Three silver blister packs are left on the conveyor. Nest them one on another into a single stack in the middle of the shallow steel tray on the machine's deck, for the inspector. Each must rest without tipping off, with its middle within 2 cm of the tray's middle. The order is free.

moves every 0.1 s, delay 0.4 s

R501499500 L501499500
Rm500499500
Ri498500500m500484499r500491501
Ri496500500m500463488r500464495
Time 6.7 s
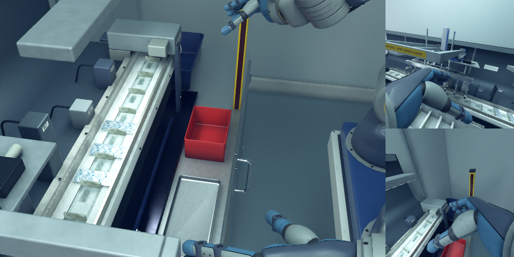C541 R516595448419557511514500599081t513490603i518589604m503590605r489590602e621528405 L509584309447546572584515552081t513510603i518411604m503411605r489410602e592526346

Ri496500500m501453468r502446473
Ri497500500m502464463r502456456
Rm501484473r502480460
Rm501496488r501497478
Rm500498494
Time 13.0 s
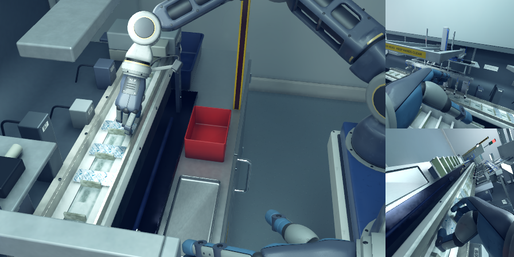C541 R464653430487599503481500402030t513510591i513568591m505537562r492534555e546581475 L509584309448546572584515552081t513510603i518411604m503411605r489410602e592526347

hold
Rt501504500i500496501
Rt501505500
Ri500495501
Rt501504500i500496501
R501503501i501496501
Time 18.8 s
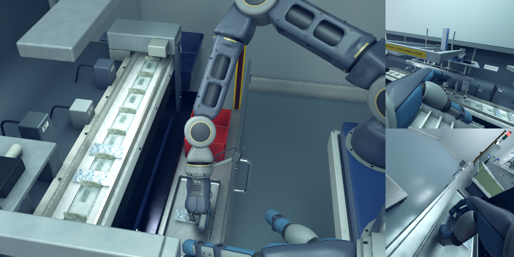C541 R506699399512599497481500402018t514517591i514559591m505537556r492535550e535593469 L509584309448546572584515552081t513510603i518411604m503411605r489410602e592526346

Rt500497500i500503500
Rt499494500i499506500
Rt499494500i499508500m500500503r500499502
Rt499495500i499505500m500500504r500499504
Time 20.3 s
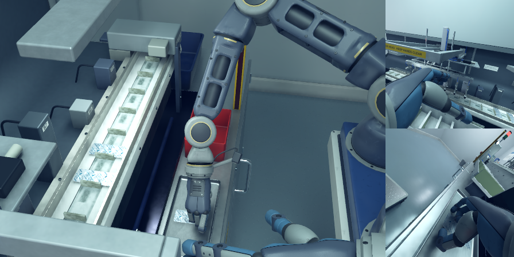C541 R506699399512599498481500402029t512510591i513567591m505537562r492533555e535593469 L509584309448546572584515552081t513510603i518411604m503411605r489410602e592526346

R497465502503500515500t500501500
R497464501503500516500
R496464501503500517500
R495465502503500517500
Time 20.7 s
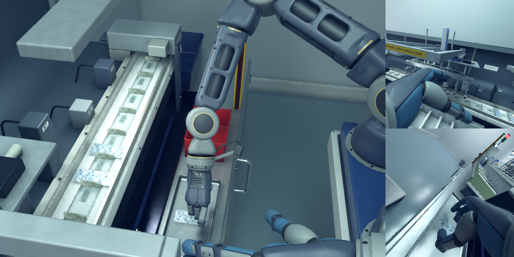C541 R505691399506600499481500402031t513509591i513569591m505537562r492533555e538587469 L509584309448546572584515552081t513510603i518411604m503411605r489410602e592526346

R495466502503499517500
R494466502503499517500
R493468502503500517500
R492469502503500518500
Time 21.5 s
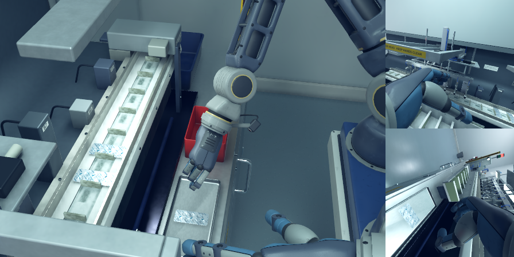C541 R498661401457590508481500402030t513510591i513569591m505537562r492533555e555557463 L509584309448546572584515552081t513510603i518411604m503411605r489410602e592526346

R479474505501499505500
R473472508499499494500
R468474509498500487500
R467478510497501484500
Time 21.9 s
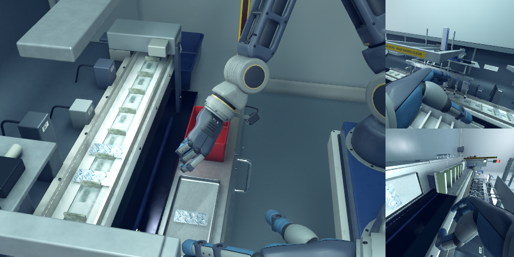C541 R492649403436575512482500402030t513510591i513569591m505537562r492533555e562550460 L509584309448546572584515552081t513510603i518411604m503411605r489410602e592526346

R471485509497500486500
R477491507498500490500
R486495504499500494500
R493497502
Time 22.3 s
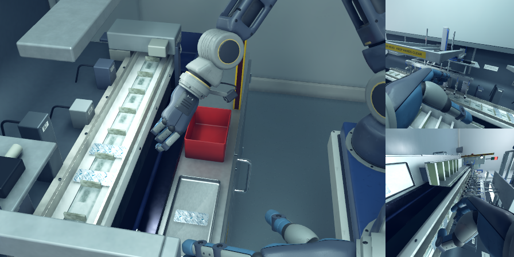C541 R478637407446584510482500402030t513510591i513569591m505537562r492533555e563554466 L509584309448546572584515552081t513510603i518411604m503411605r489410602e592526346

R497499500500500499500
hold
hold
hold
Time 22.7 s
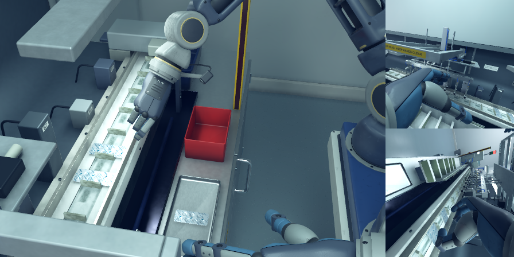C541 R471635409455589508482500402030t513510591i513569591m505537562r492533555e559559468 L509584309448546572584515552081t513510603i518411604m503411605r489410602e592526347

hold
R498501501500500498500
R495504501499500495500
R490508501498500491500
R486512502498500487500
R483515503498500485500
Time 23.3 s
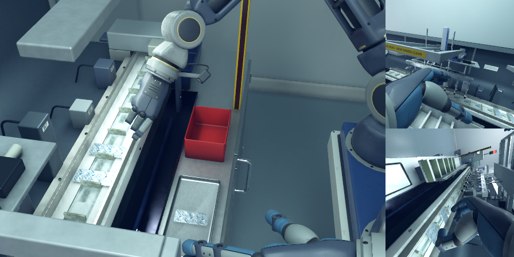C541 R471635409456589508482500402030t513510591i513569591m505537562r492533555e558559468 L509584309448546572584515552081t513510603i518411604m503411605r489410602e592526347

R484516502497500485500
R487518502498500488500
R490520501499500492500
R494521501499500496500
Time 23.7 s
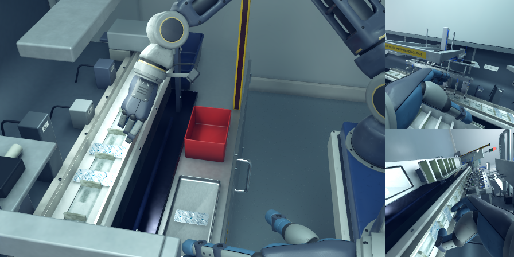C541 R467639410468594506482500402030t513510591i513569591m505537562r492533555e551565468 L509584309448546572584515552081t513510603i518411604m503411605r489410602e592526347

R498520500
R500515501
R501510500
R501504500
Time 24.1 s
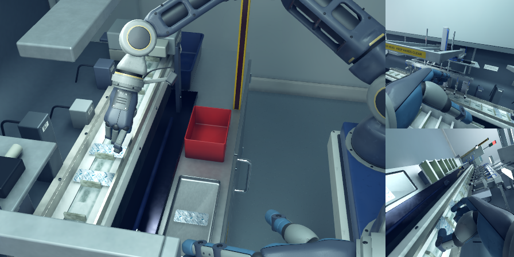C541 R461647411485599503482500402030t513510591i513569591m505537562r492533555e541576465 L509584309448546572584515552081t513510603i518411604m503411605r489410602e592526347

R501502500
hold
hold
Rt501506500i500495501
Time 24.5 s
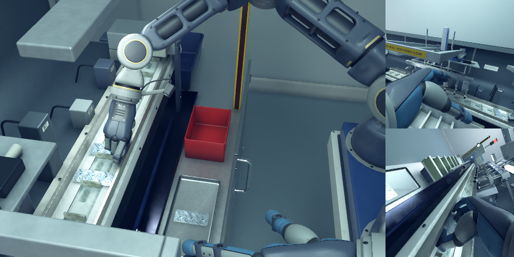C541 R460654411486599502482500402030t513510591i513568591m505537562r492533555e538580466 L509584309448546572584515552081t513510603i518411604m503411605r489410602e592526347

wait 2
Ri500495501
Ri500495501
Rt500501500
Rt499496500i500496501
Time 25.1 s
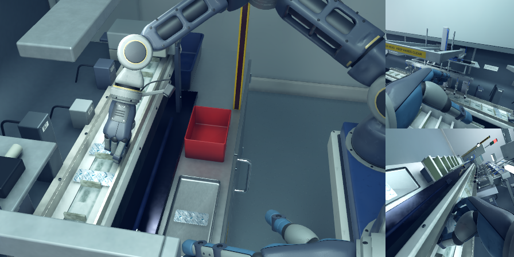C541 R460654411486599502482500402023t513515591i513564591m505537562r492533555e538580466 L509584309448546572584515552081t513510603i518411604m503411605r489410602e592526346

Rt500499500i500499500
Rt500503499i500498499m500500497r500501498
Ri500499500r500500497
Rt501504500i500498500
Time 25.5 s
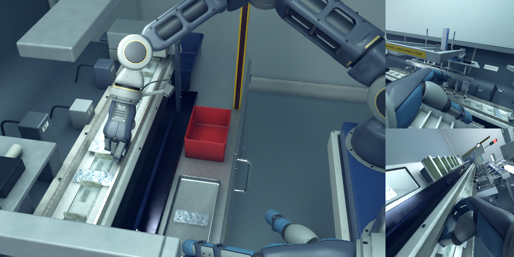C541 R460654411486599502482499402019t513516591i514559591m505537562r492533555e538580466 L509584309448546572584515552081t513510603i518411604m503411605r489410602e592526346

Ri501496500m500500497r500500498
Rr500500498
hold
Rm500500497r500500498
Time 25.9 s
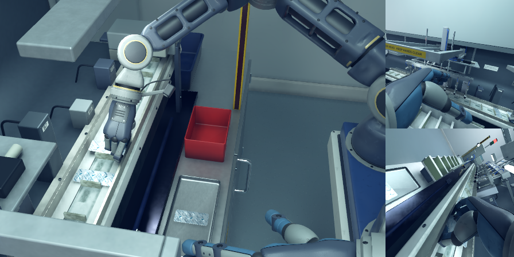C541 R460654411486599502482500402019t513517590i514559590m505537560r492534553e538580466 L509584309448546572584515552081t513510603i518411604m503411605r489410602e592526347

R502498500
R502491501501500501500
R504478501501500503500t500503499i500496499m500501499r500501499
R509464500501500506500t500501499i500498499
R519466497501500510500m500500501r500501500
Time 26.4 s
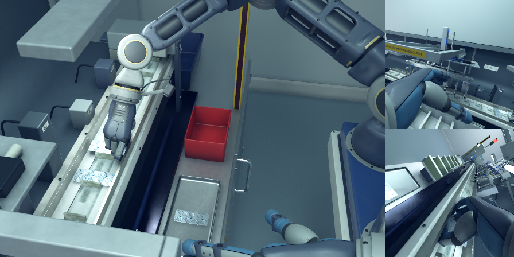C541 R460654411486599502482500402018t514517591i515559591m505537557r492534551e538580466 L509584309448546572584515552081t513510603i518411604m503411605r489410602e592526347

R532480493502500514500
R541494491503500517500m500499502r500500501
R543502489503500518500r500500501
R542507489503500517500
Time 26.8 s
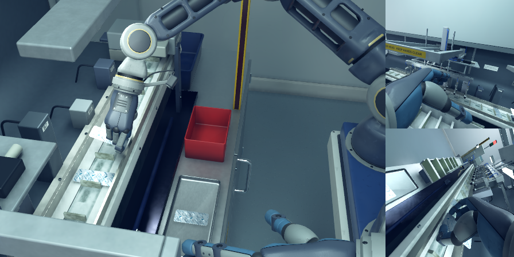C541 R463644411480598504482500402018t514517591i514559591m505538555r492535549e546570467 L509584309448546572584515552081t513510603i518411604m503411605r489410602e592526347

R540510490503500517500
R536514491503499516500
R532518492502499514500
R528521492500500506500
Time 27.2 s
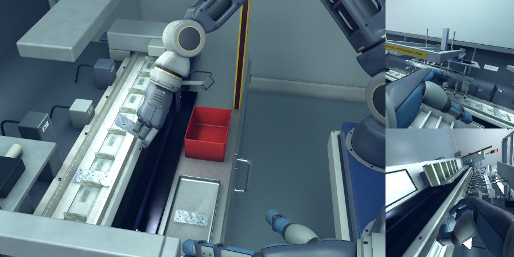C541 R476641407459591508482500402018t514517591i514559591m505537556r492535550e558559468 L509584309448546572584515552081t513510603i518411604m503411605r489410602e592526347

R525524493499501493500
R521528495498500485500
R517532496497500482500
R513536497497500482500
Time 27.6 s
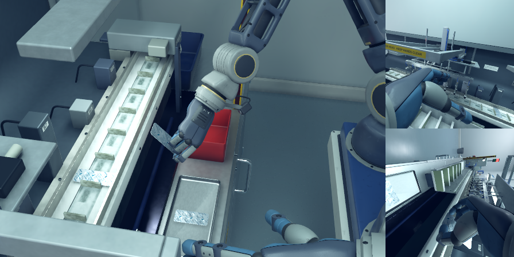C541 R491647404439579511483500402018t514517591i514559591m505536557r492535550e564549460 L509584309448546572584515552081t513510603i518411604m503411605r489410602e592526347

R510540497497500482500
R507543497497500482500
R506543498497500483500
R505536499497500486500
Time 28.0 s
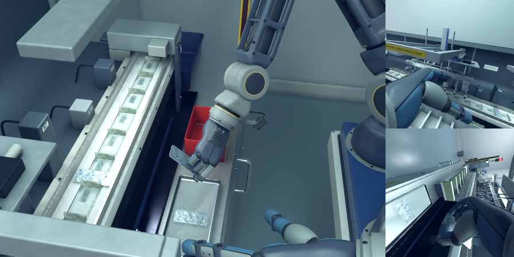C541 R501662401456590508482500402018t514517591i514559591m505536557r492535550e555557462 L509584309448546572584515552081t513510603i518411604m503411605r489410602e592526347

R503524499498500490500
R502513499499500495500
R502505500500500498500
R501501500
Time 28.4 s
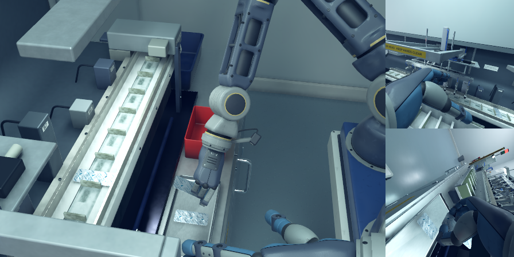C541 R504679400478597504482500402018t514517591i514559591m505536557r492535550e546570466 L509584309448546572584515552081t513510603i518411604m503411605r489410602e592526347

hold
hold
hold
R500502500500500497500
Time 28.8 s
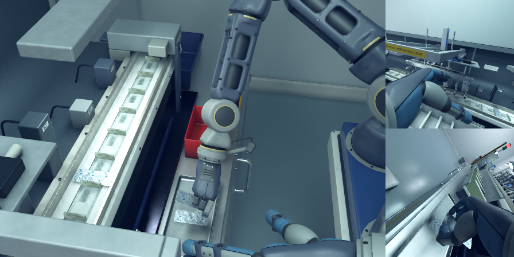C541 R506686400488599502482500402018t514517591i514559591m505536557r492535550e542577468 L509584309448546572584515552081t513510603i518411604m503411605r489410602e592526347

R500506500499500494500
R499511499498500489500
R499514499497500485500
R499516499498500487500
R499516500499500491500
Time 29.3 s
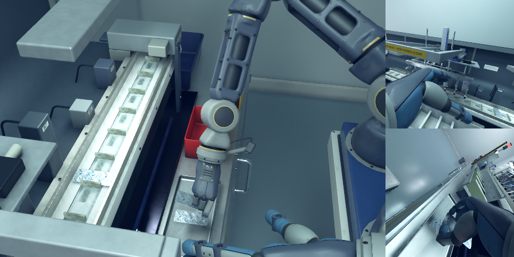C541 R506687400490599502482500402018t514517591i514559591m505536557r492535550e541578468 L509584309448546572584515552081t513510603i518411604m503411605r489410602e592526347

R500514500499500495500
R500510500
hold
R501501500
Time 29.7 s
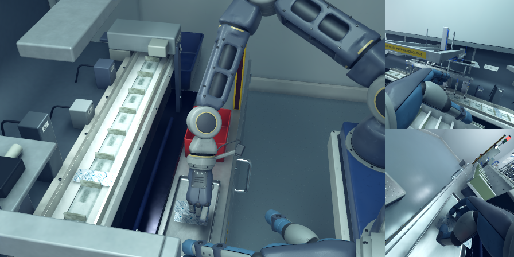C541 R505693399508600499482500402018t514517591i514559591m505536557r492535550e538588470 L509584309448546572584515552081t513510603i518411604m503411605r489410602e592526347

hold
hold
hold
hold
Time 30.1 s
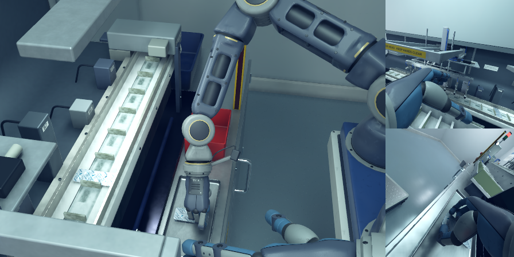C541 R505698399513599498482500402018t514517591i514559591m505536557r492535550e536593470 L509584309448546572584515552081t513510603i518411604m503411605r489410602e592526347

Rt499500500i500499500
Rt500499500i500501500
Rt500496500i500503500
Rt498495500i499506500
Rt499495500i499507500m500500503r500499502
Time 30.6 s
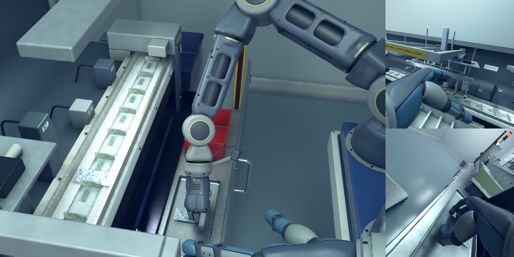C541 R505698399512599498482500402018t514517591i514559591m505536557r492535550e536593470 L509584309448546572584515552081t513510603i518411604m503411605r489410602e592526347

Rm500500504r500499504
Rm500500504r500499504
Rm500500503r500500503
hold
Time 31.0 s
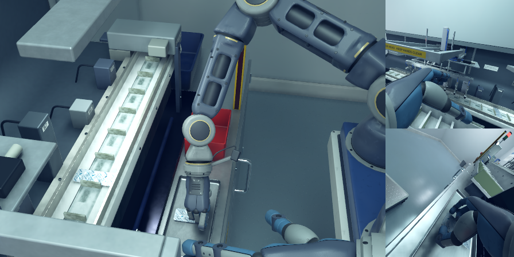C541 R505698399512599498482500402023t514514591i514562591m505536557r492535550e536593470 L509584309448546572584515552081t513510603i518411604m503411605r489410602e592526347

Rr500500501
hold
hold
R500491500t500499500i500502500
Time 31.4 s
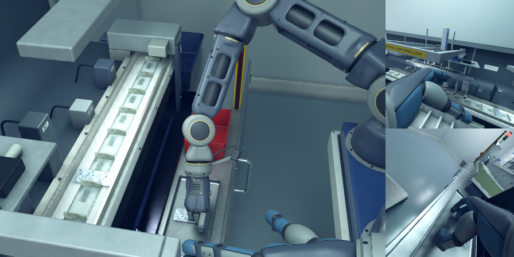C541 R505698399512599498482500402028t513511591i513567591m505536562r492534555e536593470 L509584309448546572584515552081t513510603i518411604m503411605r489410602e592526347

R500483500500500501500
R499474499501500506500
R497468497502500512500
R496465496503500515500
R496465497503500517500
R495464496503500517500
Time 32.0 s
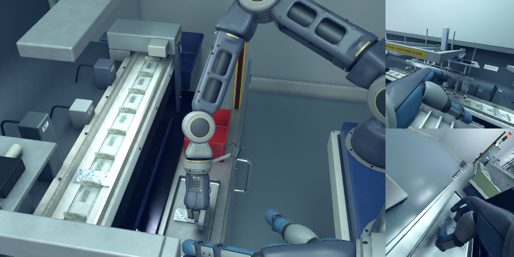C541 R505694399512599498482500402029t513510591i513568591m505536562r492534555e537591471 L509584309448546572584515552081t513510603i518411604m503411605r489410602e592526347

R495465496503500517500
R494466496503500517500
R493467496503500517500
R492469496503500518500
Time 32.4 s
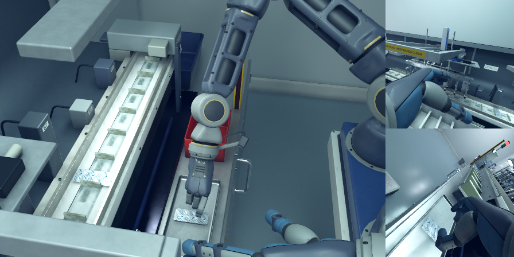C541 R503680398491600502482500402030t513510591i513569591m505536562r492534555e543575467 L509584309448546572584515552081t513510603i518411604m503411605r489410602e592526347

R491470496503500518500
R490471496503500517500e513479483
R488473496503500517500
R487475496503500517500
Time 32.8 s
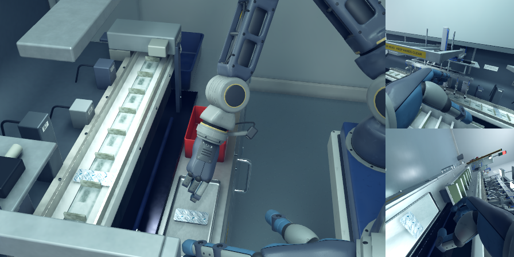C541 R499665397466594507482500402030t513510591i513569591m505536562r492534555e551559460 L509584309448546572584515552081t513510603i518411604m503411605r489410602e592526347

R484476495502500515500
R478474494500500505500
R471472492499500494500
R466474493498501487500
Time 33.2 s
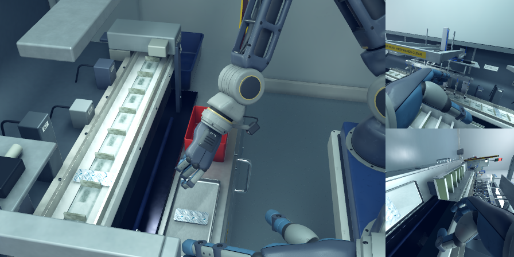C541 R493653395443581511482500402030t513510591i513569591m505536562r492534555e556549452 L509584309448546572584515552081t513510603i518411604m503411605r489410602e592526346

R464478493497501485500
R468484494497500487500
R475490495498500490500
R485495497499500494500
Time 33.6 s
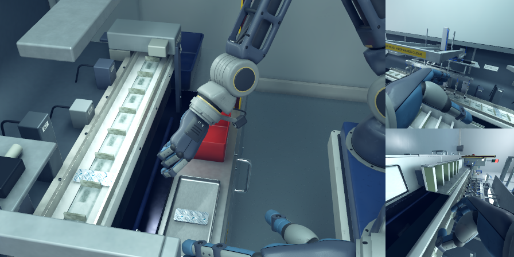C541 R483642392437576512482500402030t513510591i513569591m505536562r492534555e559545448 L509584309448546572584515552081t513510603i518411604m503411605r489410602e592526346

R492498498500500497500
R497499499500500499500
R500499500
hold
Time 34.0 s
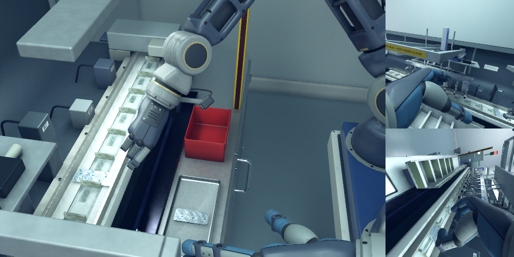C541 R469635390453588509481500402030t513510591i513569591m505536562r492534555e552553452 L509584309448546572584515552081t513510603i518411604m503411605r489410602e592526346

hold
hold
R498501500499500498500
R495504501499500495500
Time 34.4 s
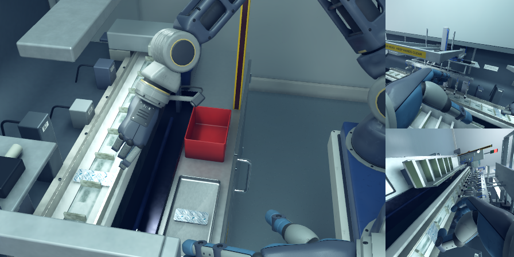C541 R467635389455589509481500402030t513510591i513569591m505536562r492534555e550554452 L509584309448546572584515552081t513510603i518411604m503411605r489410602e592526346

R490509501499500491500
R485512502498500487500
R483515503497500485500
R483516502497499485500
R487518501498499488500
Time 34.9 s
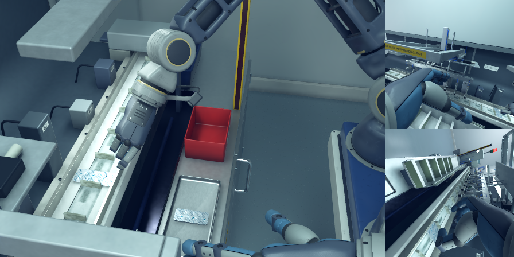C541 R466636390459591508481500402030t513510591i513569591m505536562r492534555e548556453 L509584309448546572584515552081t513510603i518411604m503411605r489410602e592526346

R490520501499500492500
R494521501499500496500
R498520500
R500515501
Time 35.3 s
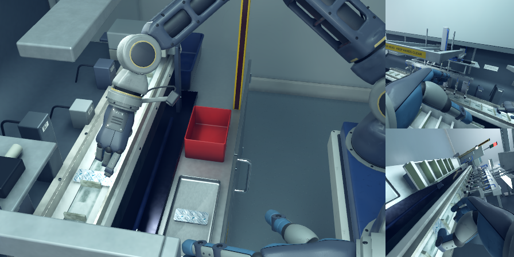C541 R459643390479598504482500402030t513510591i513569591m505536562r492534555e537568453 L509584309448546572584515552081t513510603i518411604m503411605r489410602e592526346

R501510500
R501504500
hold
Ri499500501
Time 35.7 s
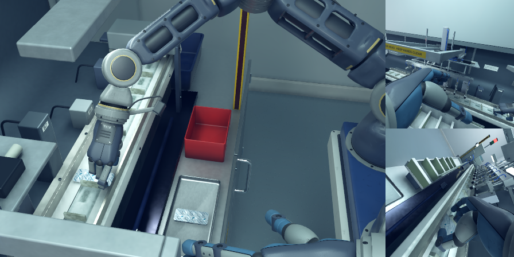C541 R456652391487599502482500402030t513510591i513569591m505536562r492534555e531577452 L509584309448546572584515552081t513510603i518411604m503411605r489410602e592526346

hold
Rt500504500i500495501
Rt501505500
Ri501495501
Rt501504500i501495501
Ri500495501
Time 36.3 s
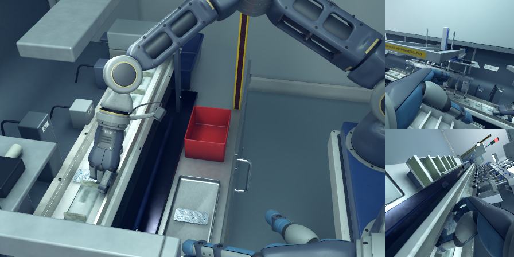C541 R456654391486599502482500402029t513510591i513568591m505536562r492534555e531578452 L509584309448546572584515552081t513510603i518411604m503411605r489410602e592526346

Ri500495501
Rt500502500i500495501
Rt499499500i500499500
Rt500502499i501497499m500500498r500500498
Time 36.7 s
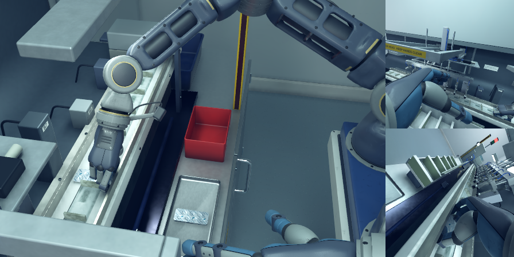C541 R456654391486599502482499402021t514516591i514561591m505536562r492534555e531578452 L509584309448546572584515552081t513510603i518411604m503411605r489410602e592526346

Rm500500497
Rt501505499i501496499r500500497
Rt500504499m500500497
Ri500495499r500500498
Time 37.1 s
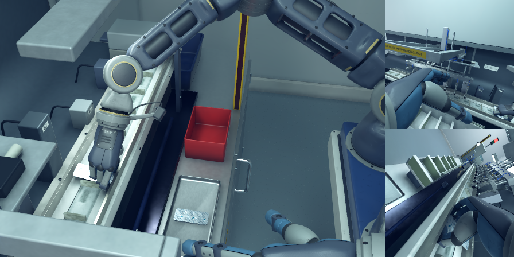C541 R456654391486599502482500402019t513516591i514558591m505536562r492534555e531578452 L509584309448546572584515552081t513510603i518411604m503411605r489410602e592526346

Rm500500497r500500498
hold
Rm500500498r500500498
R502494501
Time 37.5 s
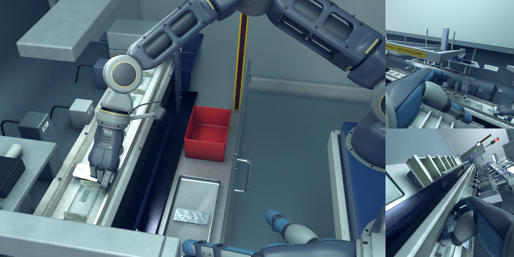C541 R456654391486599502482500402018t514517591i515559591m505536558r492534552e531578452 L509584309448546572584515552081t513510603i518411604m503411605r489410602e592526346

R503485502501500502500
R507471502501501505500t501502499m500501499r500501499
R514463503501501507500t500501499i500496499m500501500
R527472505502500512500m500500501r500501500
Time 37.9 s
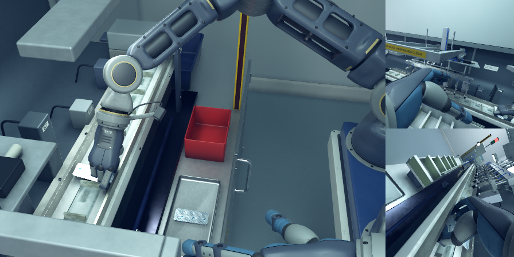C541 R456654391486599502482500402018t514517591i514559591m505536556r492534550e531578452 L509584309448546572584515552081t513510603i518411604m503411605r489410602e592526346

R540488506503499516500r500500501
R546498506503499517500i501496499
R546503506503500517500
R544509505503500518500
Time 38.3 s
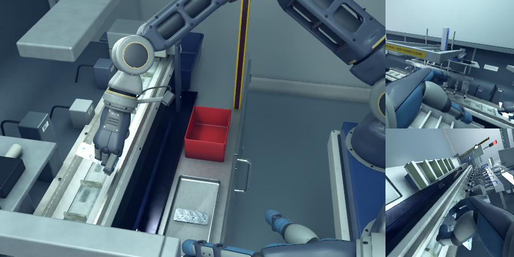C541 R460642392478597504481500402018t514517591i514559592m505537555r492535549e537569454 L509584309448546572584515552081t513510603i518411604m503411605r489410602e592526346

R541513504503500518500m500500501
R537516504502500515500t500502499i500495498
R533519504501500510500m500500499
R528523504500500499500t500503499r500501499
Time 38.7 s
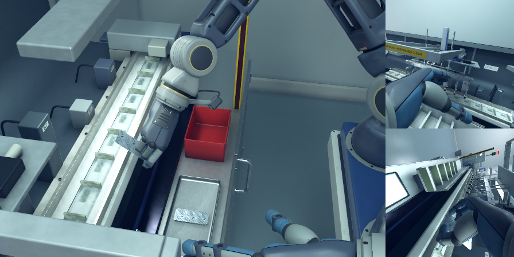C541 R478642395453588509482500402018t514517591i514559592m505537556r492535550e554554457 L509584309448546572584515552081t513510603i518411604m503411605r489410602e592526346

R523526504498500488500t500502499i501495498m500501498
R519530504497500483500t500501499i501496498m500501500
R516533504497499482500m500500501r500500501
R512537503497499482500t499501499r500499501
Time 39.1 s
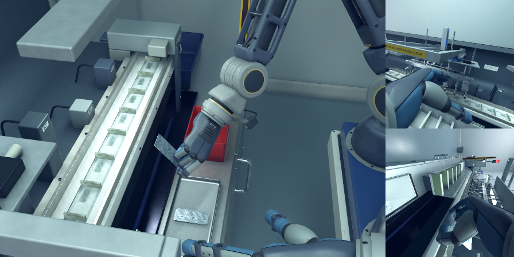C541 R493650397438578511482500402018t514517591i514559592m505537556r492535550e560547452 L509584309448546572584515552081t513510603i518411604m503411605r489410602e592526346

R510541503497500482500
R508542502497500482500
R506540503498500484500
R504530502498500488500
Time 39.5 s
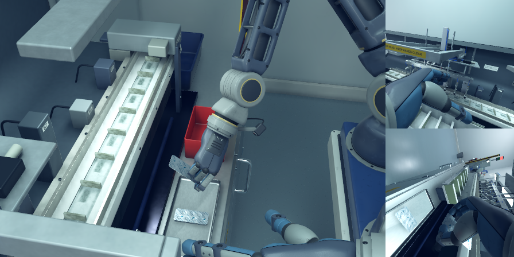C541 R501664398459591507482500402018t514517591i514559592m505537556r492535549e555554459 L509584309448546572584515552081t513510603i518411604m503411605r489410602e592526346

R503518501499500492500
R502508500
R501503500500500499500
hold
